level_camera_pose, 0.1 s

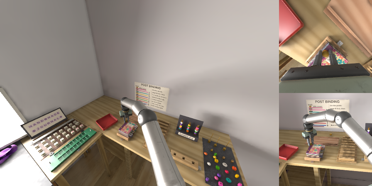R -126 656 682, 0 100 0, 95 0 30, 23. Base. Camera 735, 0 46 89, 100 0 0
R468664420500600500595500530023 B500500500

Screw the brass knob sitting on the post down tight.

R468664420500600500599500483019
